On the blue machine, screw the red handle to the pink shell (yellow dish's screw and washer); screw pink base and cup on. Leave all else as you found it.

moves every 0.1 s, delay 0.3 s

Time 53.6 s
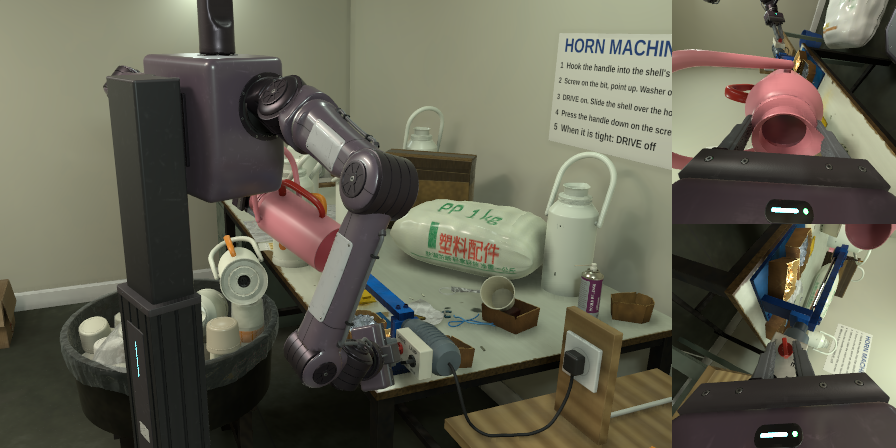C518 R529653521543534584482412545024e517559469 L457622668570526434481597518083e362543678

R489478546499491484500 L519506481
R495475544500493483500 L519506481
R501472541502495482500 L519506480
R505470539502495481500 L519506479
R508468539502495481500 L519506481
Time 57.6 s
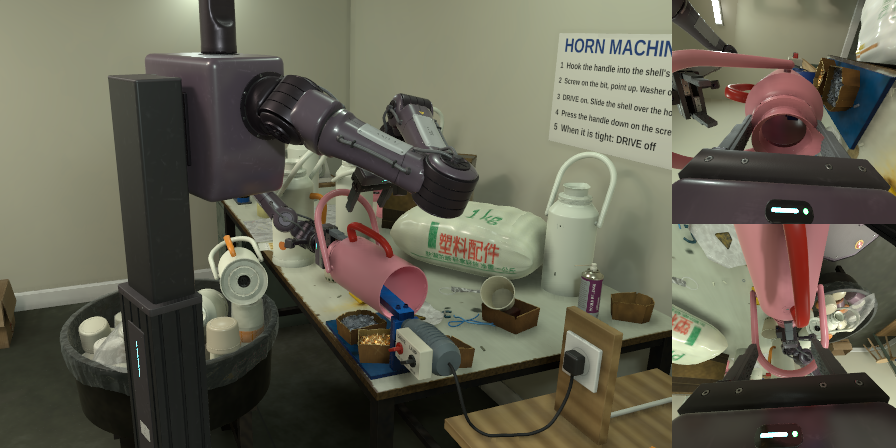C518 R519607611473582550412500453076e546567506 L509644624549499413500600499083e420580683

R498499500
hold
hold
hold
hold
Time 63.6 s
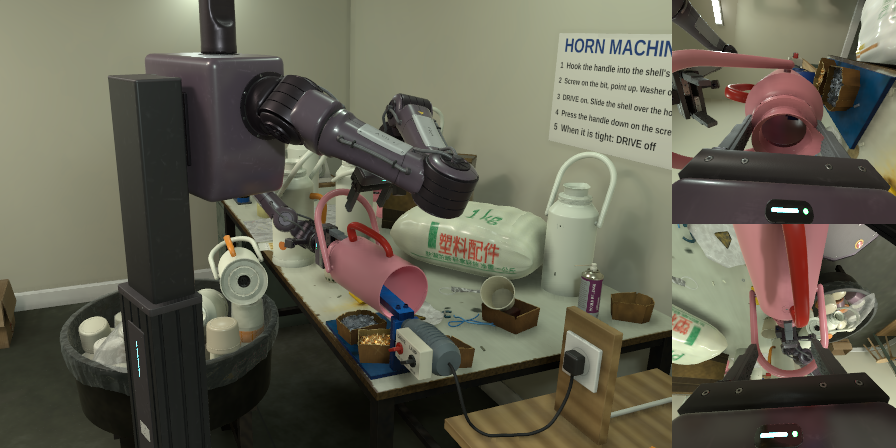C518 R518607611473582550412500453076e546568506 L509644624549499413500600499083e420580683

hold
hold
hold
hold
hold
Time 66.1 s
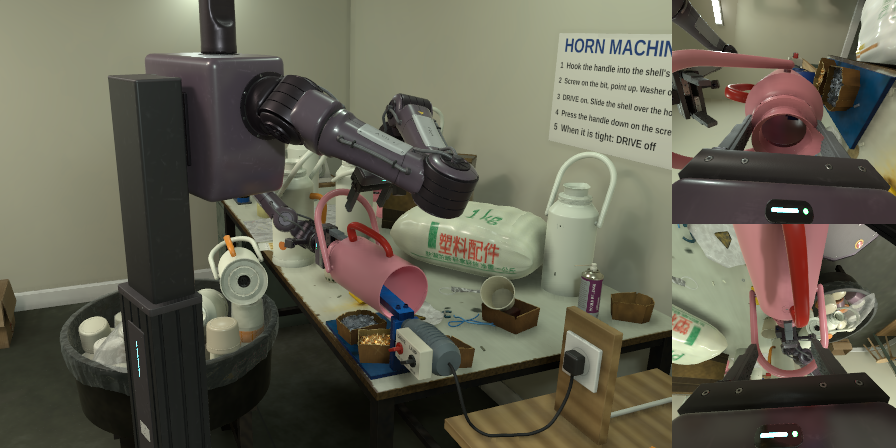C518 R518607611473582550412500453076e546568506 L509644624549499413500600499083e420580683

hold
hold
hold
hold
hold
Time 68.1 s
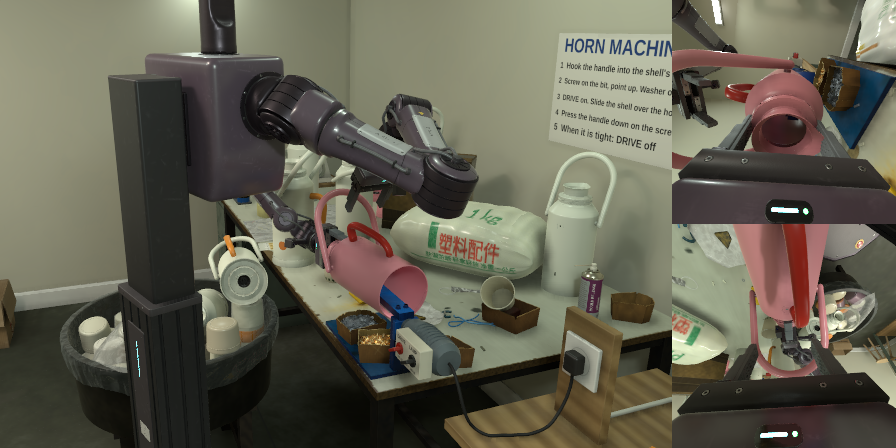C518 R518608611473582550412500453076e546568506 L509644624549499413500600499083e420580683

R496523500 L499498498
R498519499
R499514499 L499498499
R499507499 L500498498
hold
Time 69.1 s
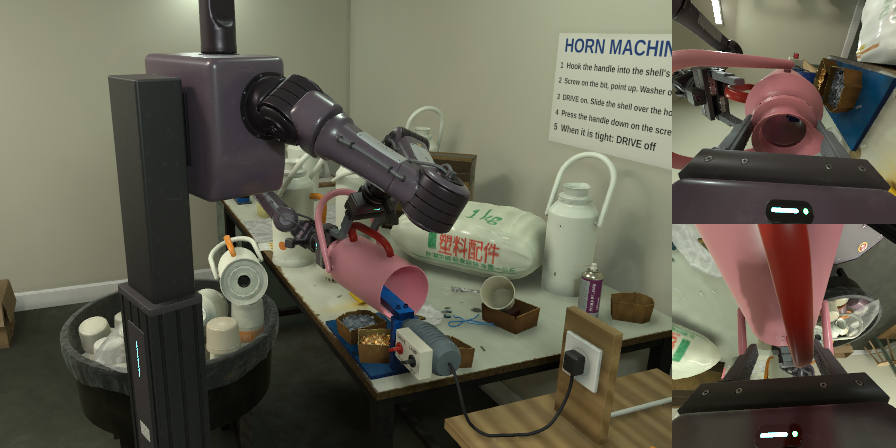C518 R515624612473582550412500453076e543574504 L509643623549499413500600499083e420580683

hold
R499499499500500499460
R499499499500500499460
R499500499500500500464
hold
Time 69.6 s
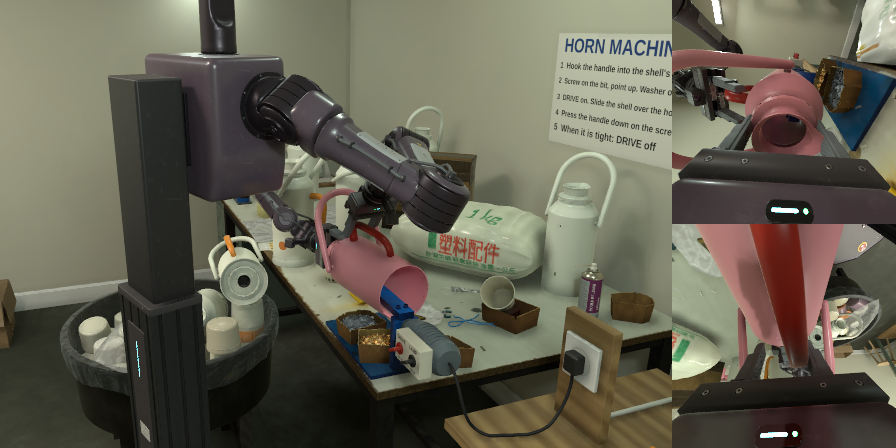C518 R515624612473582550412499453047e543574504 L509643623549499413500600499083e420580683

hold
R499499500
hold
hold
R499502500 L499501499
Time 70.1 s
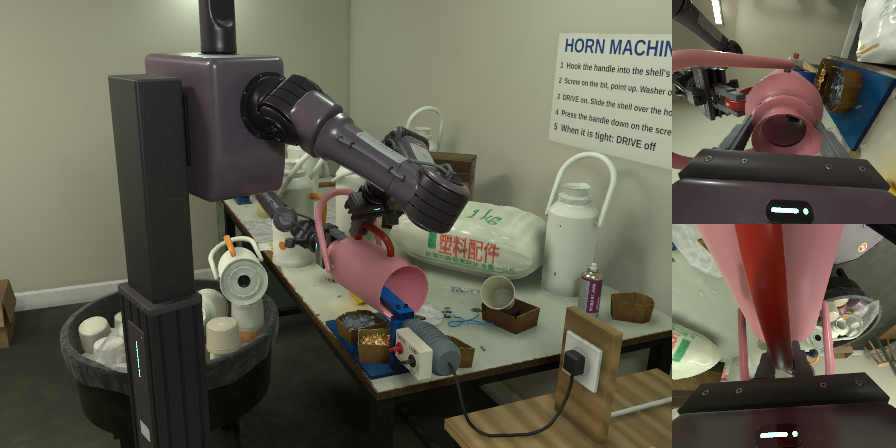C518 R515624612473582550412500453020e543573504 L509643623549499413500600499083e419580683

R499504500 L499503499
R499505499 L499505499
R499506499 L499505499
R499506499 L499504499
R499505500501500500500 L499503500
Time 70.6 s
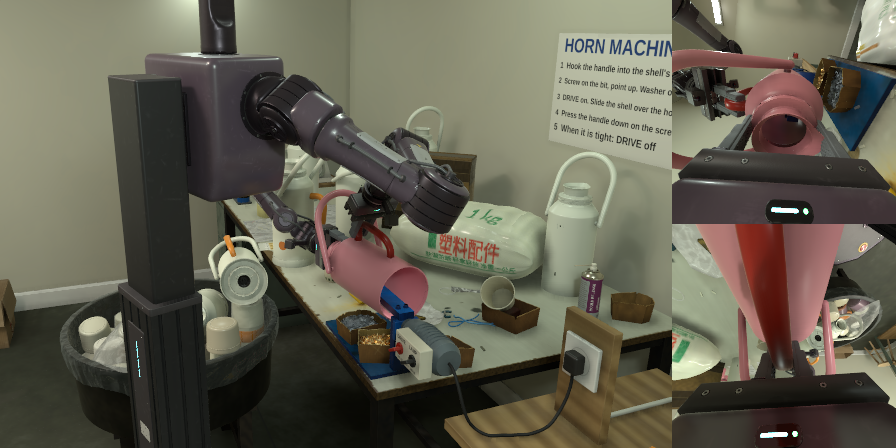C518 R515625612473582550412500453020e542574504 L509644623549499413500600499083e420581683

R499503500 L499502500
R499503499 L499501500
R499502499 L499500499
R499502500 L499500499
R499502500
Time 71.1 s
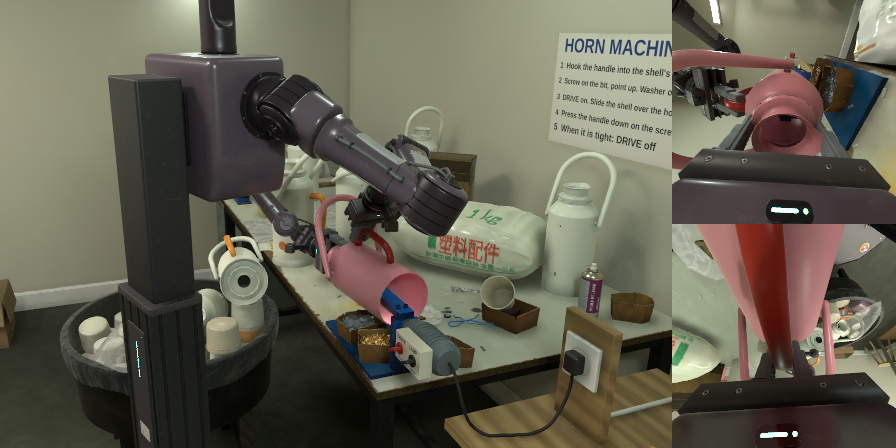C518 R515628612473582551412500453020e542575503 L509647623549499413500600499083e421582682

hold
hold
R499502500 L499498499
L499499499
R499503500 L500500499
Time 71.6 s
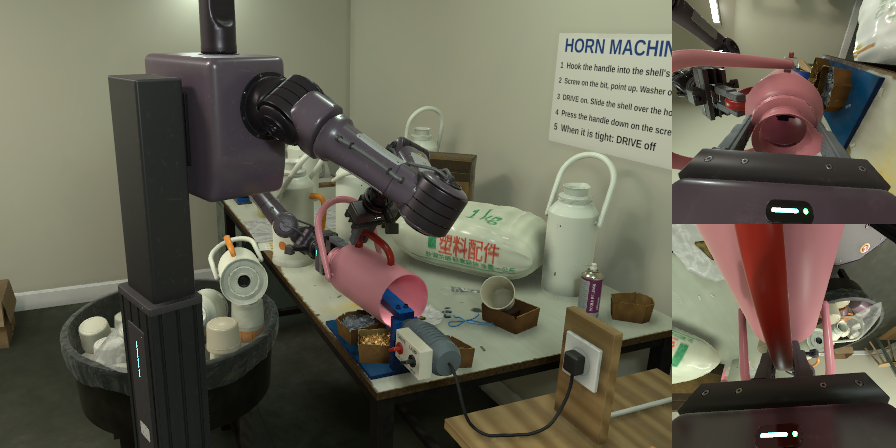C518 R515629612473582551412500453020e541575503 L509648623549500413500600499083e421583681

R499504500
R499504500 L499500499
R499504500 L499500499
R499505500 L499500499
L499500499
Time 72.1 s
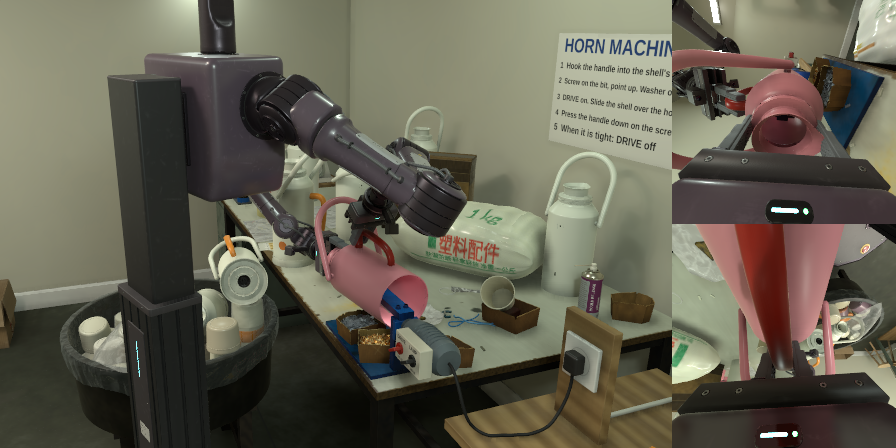C518 R515629612473582551412500453020e541575503 L509649623549499413500600499083e421584681

R499505500 L499500499
R499505500
R499505500 L499500499
R499505500
R499505500
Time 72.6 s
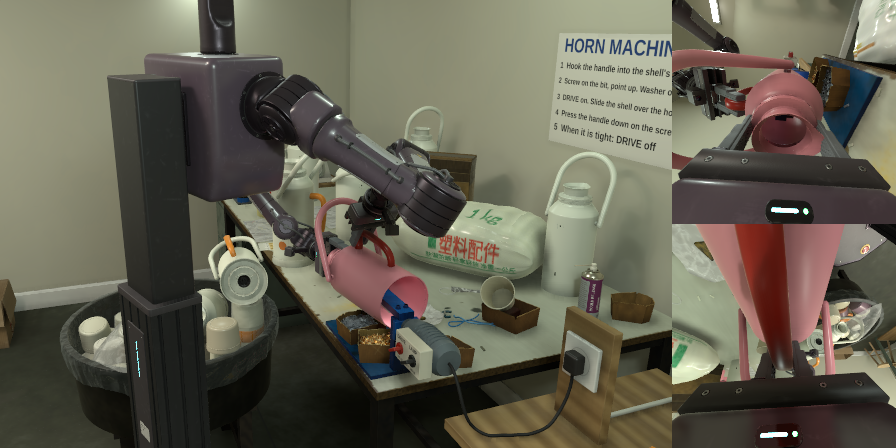C518 R515630612473582551412500452020e541575503 L509650623550499413500600499083e421584680

R499505500
hold
L500498499
hold
hold
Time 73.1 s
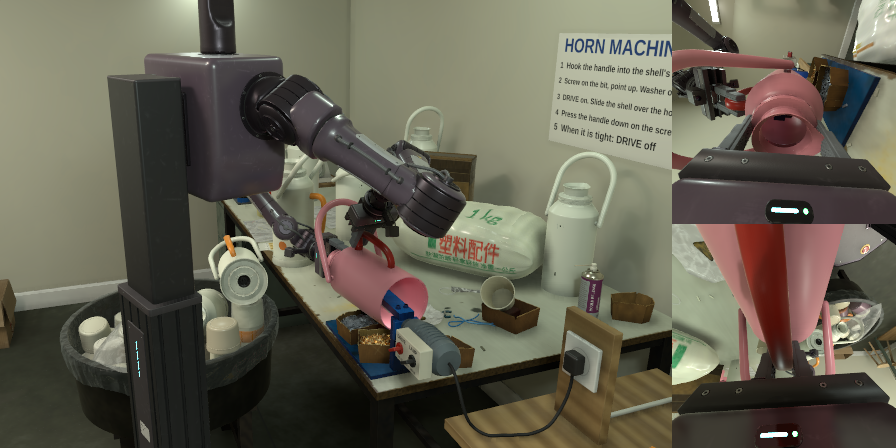C518 R515630612472582551412500452020e541575503 L509650623550500413500600499083e421584680

hold
hold
hold
hold
hold
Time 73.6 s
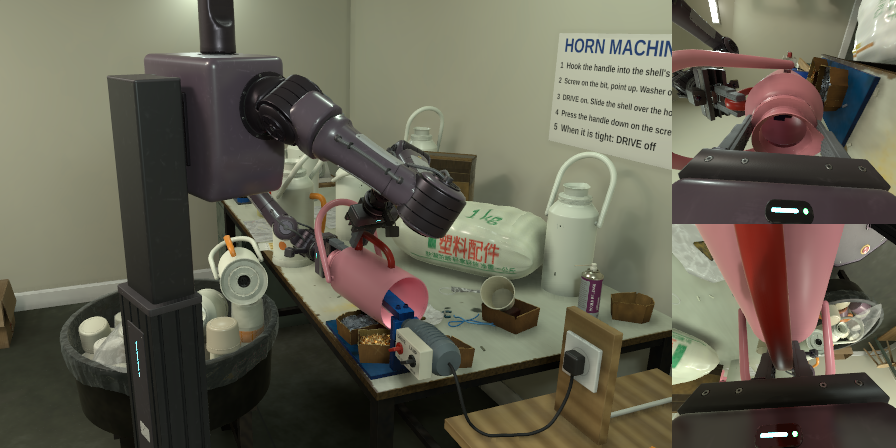C518 R515630612473582551412500452020e541575503 L509650623549499413500600500083e421584680

hold
hold
hold
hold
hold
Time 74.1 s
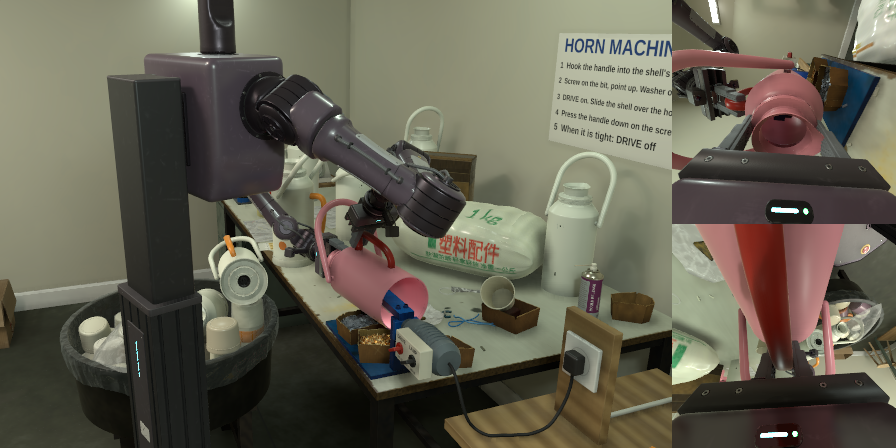C518 R515630612473582551412500452020e541575503 L509650623549500413500600500083e421584680

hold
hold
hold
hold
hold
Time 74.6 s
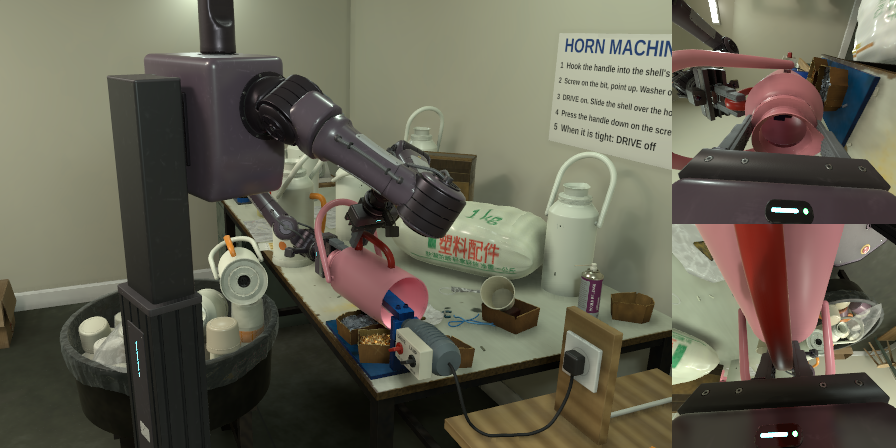C518 R515630612473582551412500452020e541575503 L509650623549500413500600500083e421584680

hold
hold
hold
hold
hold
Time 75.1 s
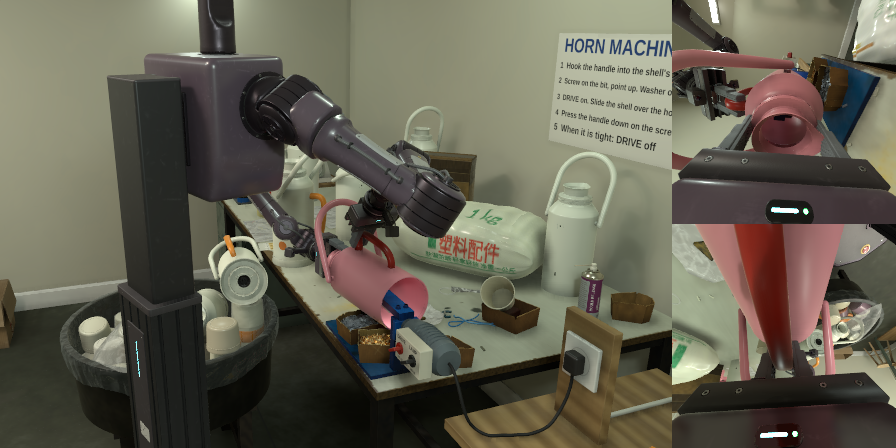C518 R515630612473582551412500452020e541575503 L509650623549500413500600500083e421584680

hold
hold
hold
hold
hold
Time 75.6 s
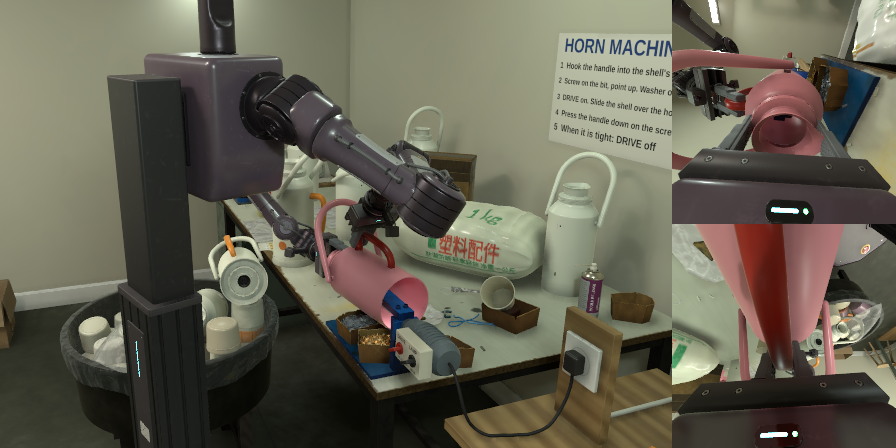C518 R515630612473582551412500452020e541575503 L509650623549500413500600500083e421584680

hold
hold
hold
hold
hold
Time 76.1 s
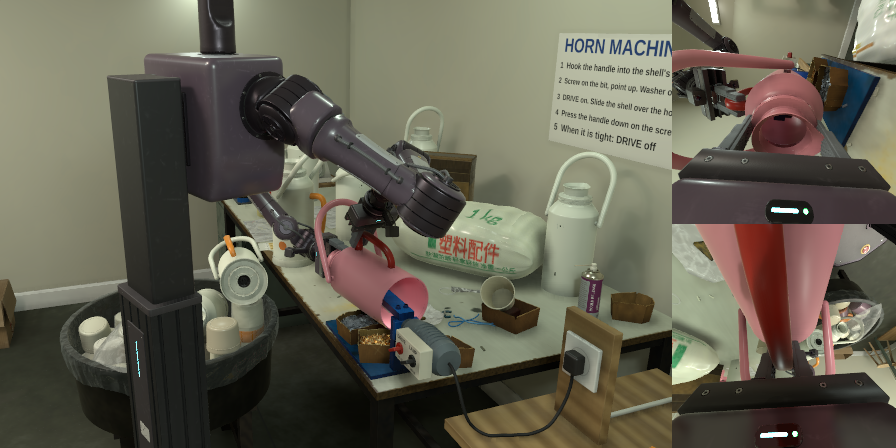C518 R515630612473582551412500452020e541575503 L509650623549500413500600500083e421584680

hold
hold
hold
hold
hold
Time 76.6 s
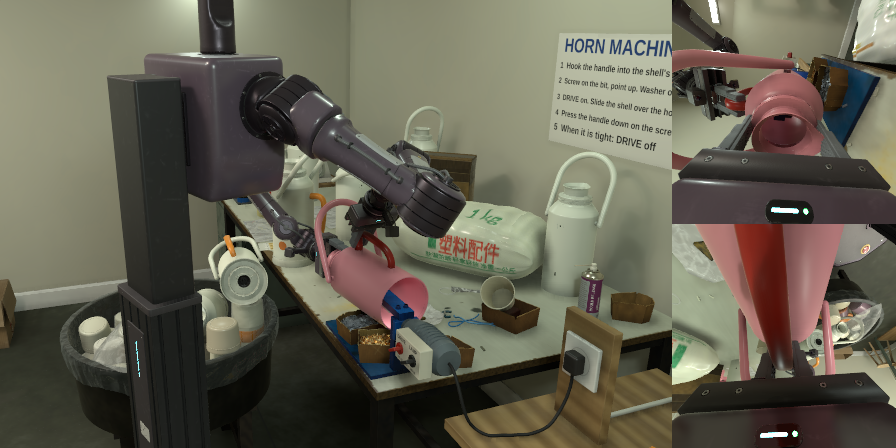C518 R515630612473582551412500452020e541575503 L509650623549500413500600500083e421584680

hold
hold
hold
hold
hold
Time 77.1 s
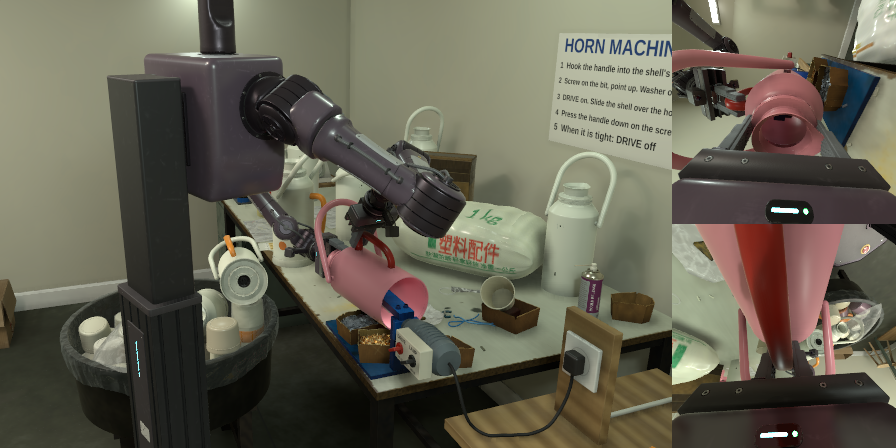C518 R515630612473582551412500452020e541575503 L509650623549500413500600500083e421584680

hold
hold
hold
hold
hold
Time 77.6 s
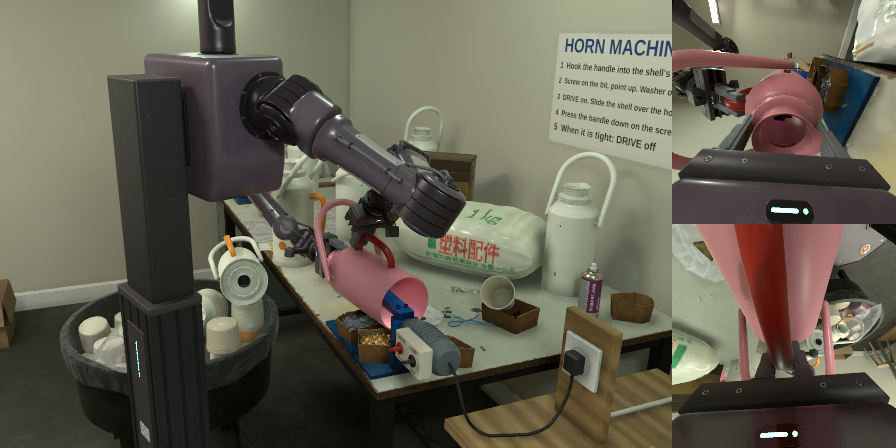C518 R515630612473582551412500452020e541575503 L509650623549500413500600500083e421584680

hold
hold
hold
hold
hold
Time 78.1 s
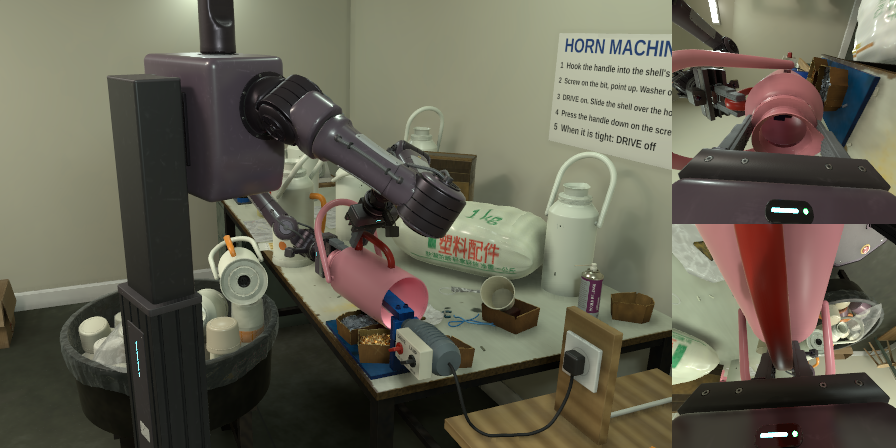C518 R515630612473582551412500452020e541575503 L509650623549500413500600500083e421584680

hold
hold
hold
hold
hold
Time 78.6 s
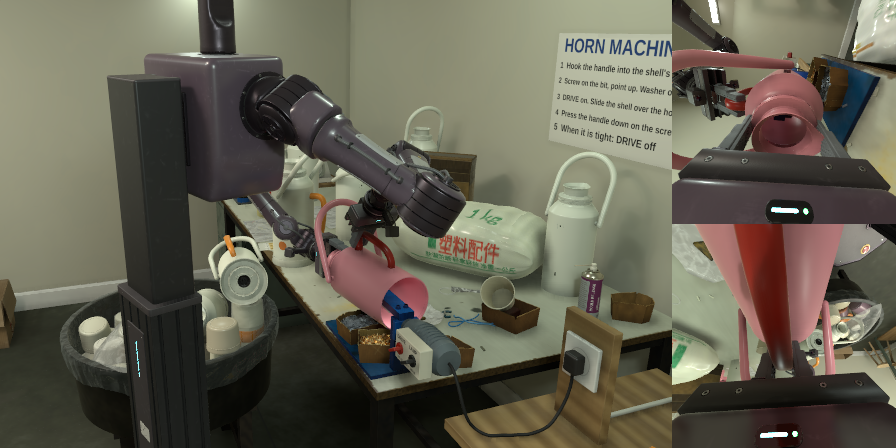C518 R515630612473582551412500452020e541575503 L509650623549500413500600500083e421584680

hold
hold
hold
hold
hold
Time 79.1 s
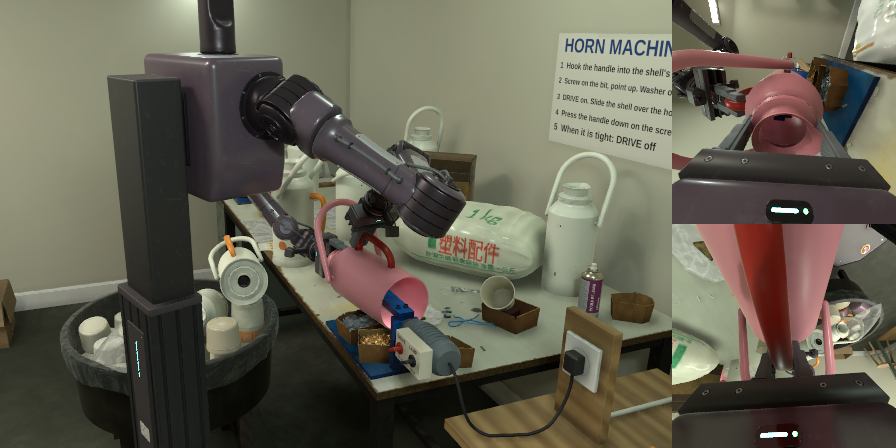C518 R515630612473582551412500452020e541575503 L509650623549500413500600500083e421584680

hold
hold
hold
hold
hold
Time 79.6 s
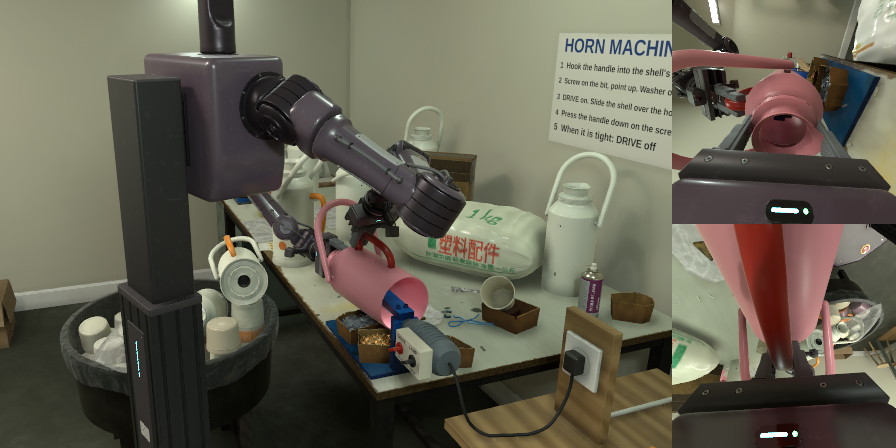C518 R515630612472582551412500452020e541575503 L509650623549500413500600500083e421584680

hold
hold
R499505500
hold
hold
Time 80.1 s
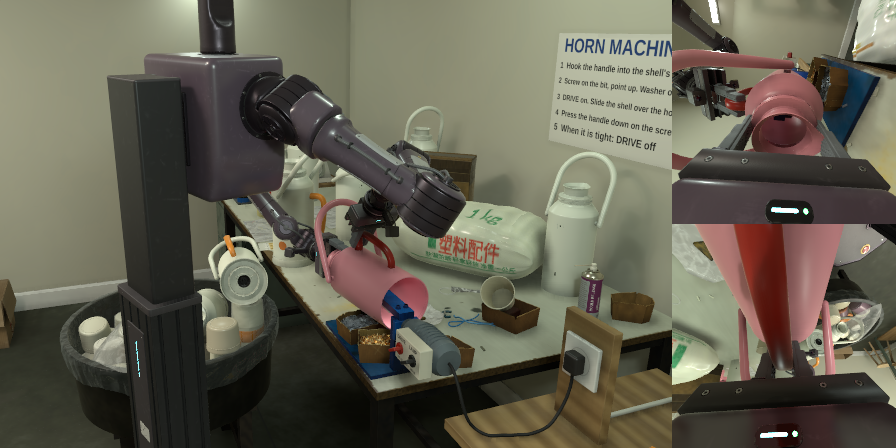C518 R515630612472582551412500452020e541575503 L509650623549500413500600500083e421584680

hold
hold
R499505500499501500528
hold
hold
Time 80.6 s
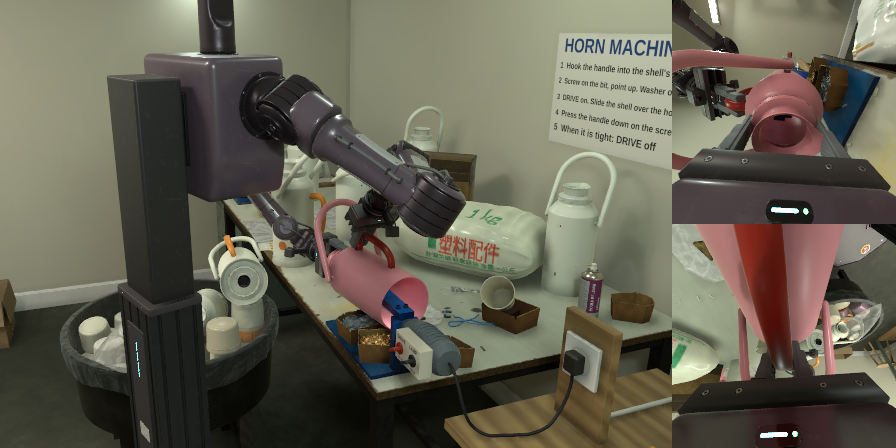C518 R515630612472582551412500452020e541575503 L509650623549500413500600500083e421584680

hold
R499505500500501500500
hold
hold
R499494498
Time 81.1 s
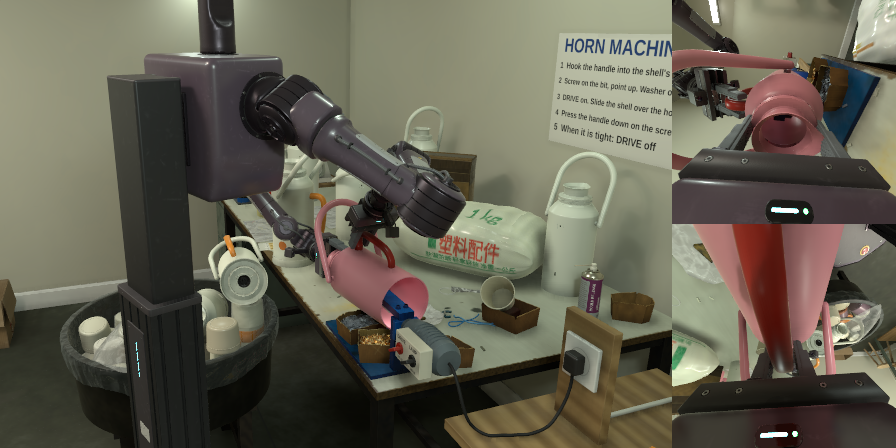C518 R515631612473582550412500452034e541576503 L509650623549499413500600499083e421584680

R499489498
R500479496
R501469494
R502462494501501501500
R503460495502502503500
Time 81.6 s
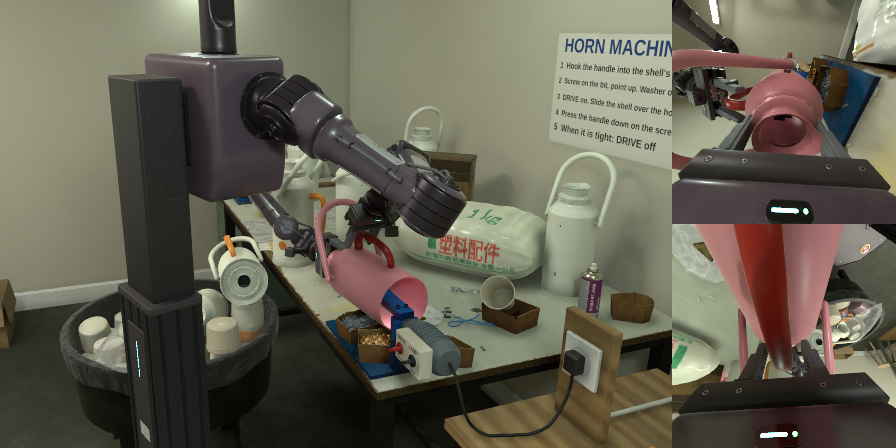C518 R515630612473582551412500453048e541575503 L509650623549499413500600499083e421584680

R504471498504504506500
R505487502506507510500
R506497504508509512500
R507499504509510512500
R507499504510510513500
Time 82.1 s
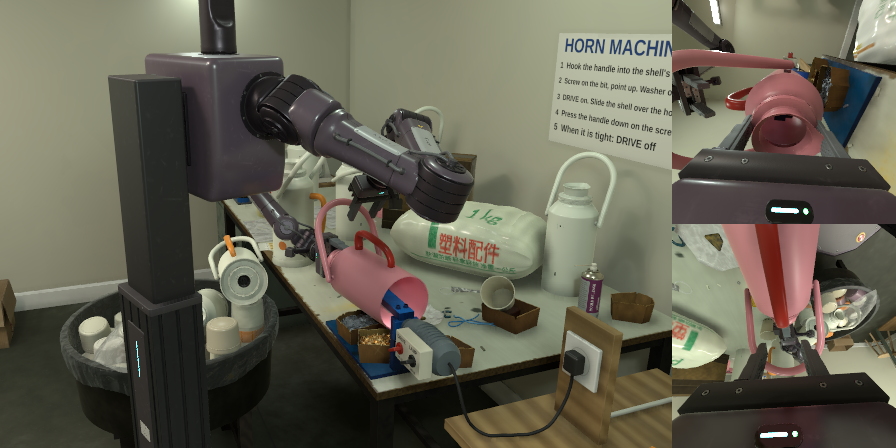C518 R517612609471579554410498456048e543567499 L509650623549499413500600499083e421584680

R507499503510510513500
R507500501510510512500
R508499500510510511500
R508499498510510512500
R508500496510510512500
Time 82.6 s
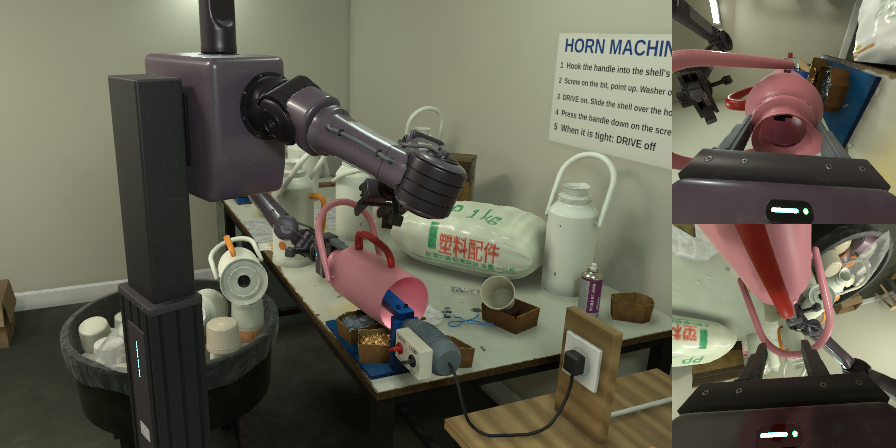C518 R521611612466561572406481471048e537562487 L509650623549499413500600499083e421584680

R508500495511510511500
R508500493511510511500
R508500490511511511500
R508500487511511510500
R507500483511511510500
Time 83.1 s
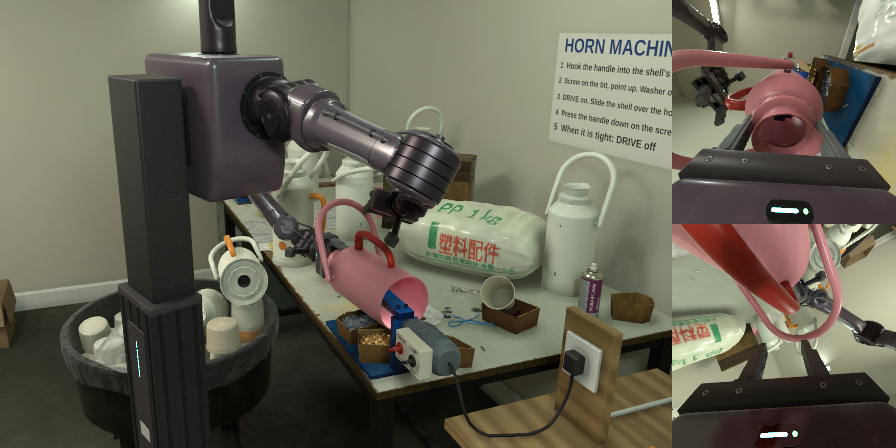C518 R526611610470538587408465483048e533555480 L509650623549499413500600499083e421584680

R507501480510512510497
R506502477510512510500
R505503473511512509500
R502506465510512509500
R499509458508512510479
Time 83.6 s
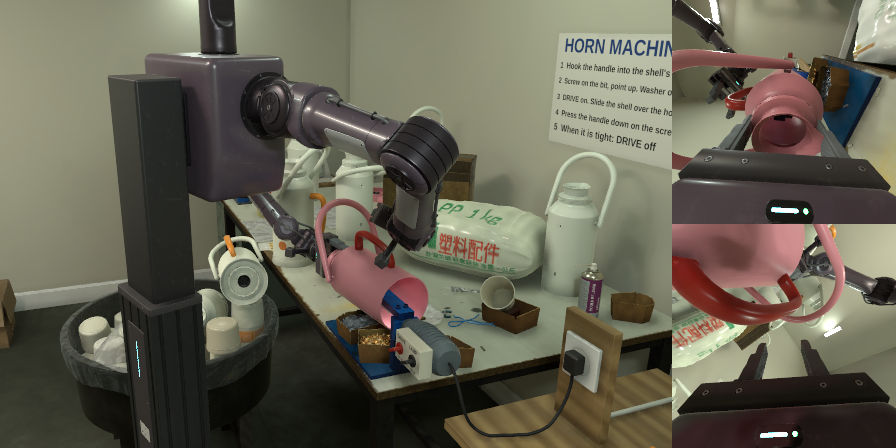C518 R531612602484515597414449494048e531549477 L509650623549499413500600499083e421584680

R495512454507512510500
R492515453505512510493
R489518454502510510500
R486520455499509511500
R485522457497508512500
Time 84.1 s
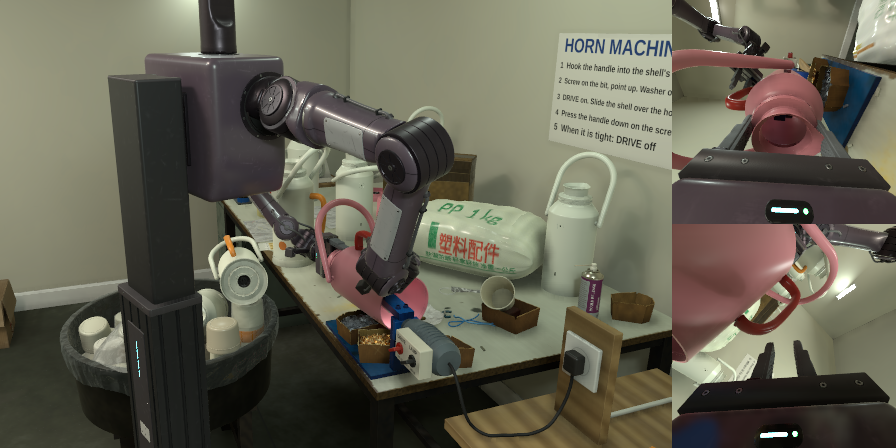C518 R532616582505499600425434502027e529549475 L509650623549499413500600499083e422584680

R484524458496507513500
R486526457495507513500
R488528456493507513500
R492529456492507513500
R495529455492507513500
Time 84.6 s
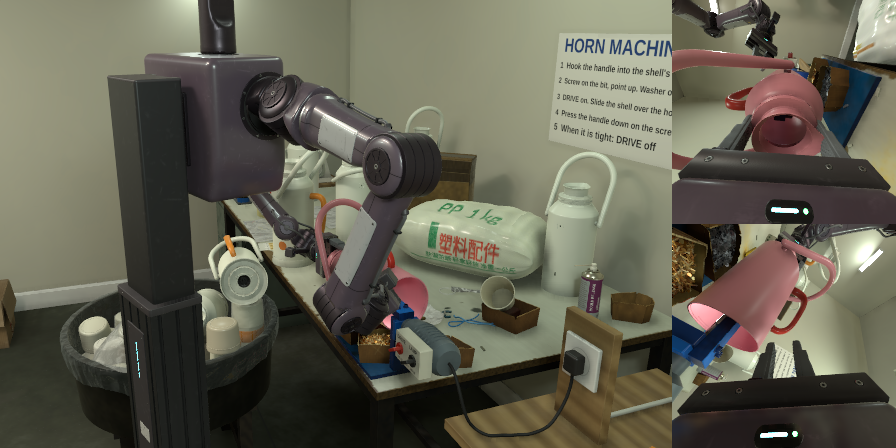C518 R525628557521504598443419516024e524553472 L509650623549499413500600499083e422584680

R500527454492509511500e493505497
R505524453492512509500e494506498
R510520458493513507500
R512516467495512505500
R512513484496509503500
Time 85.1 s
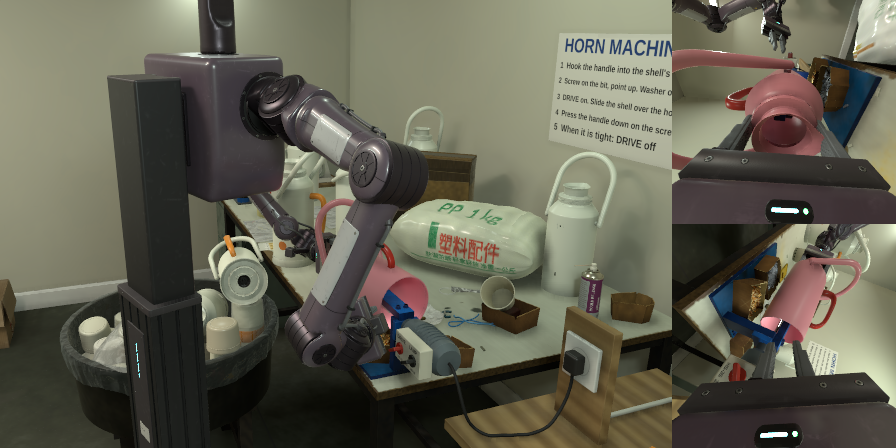C518 R522644532531524592467412534024e519555470 L509650623549499413500600499083e422585680

R511510504
R510507515
R508506515
R504503510
hold
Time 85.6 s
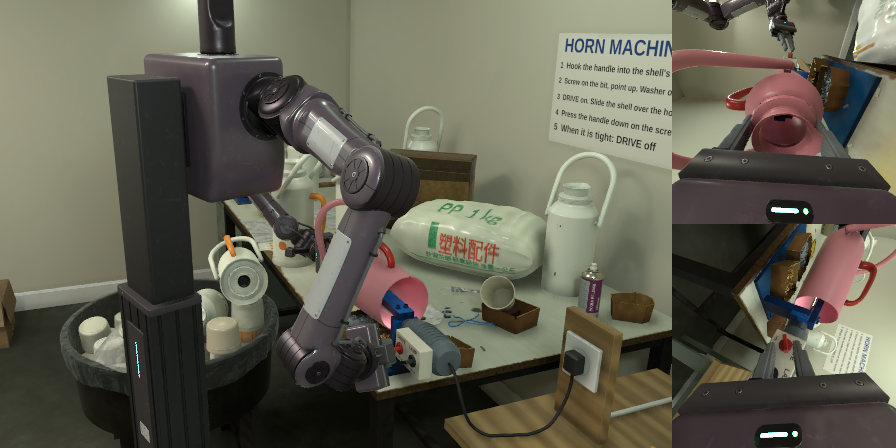C518 R528653519543535583482413546024e517558469 L509650623549499413500600499083e422585680

hold
R500500501500500500476
hold
hold
R500500501
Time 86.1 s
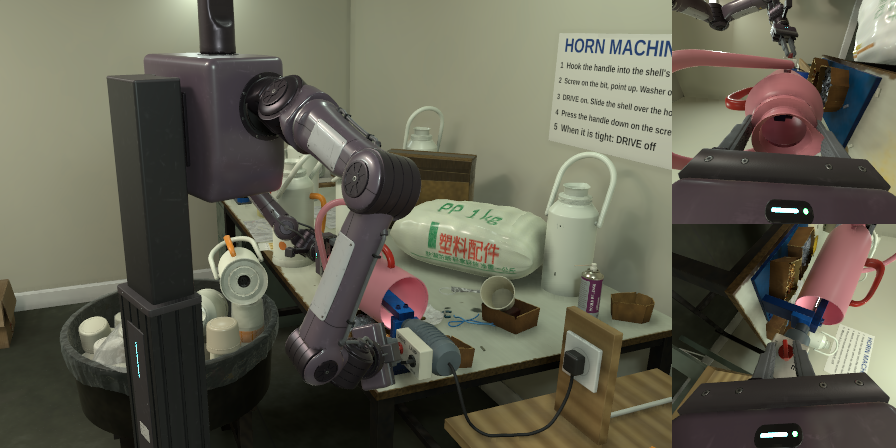C518 R530654523544535583482413546024e517558470 L509650623549499413500600499083e422585680

hold
hold
hold
R500502500497500499500
R501502500493500497500
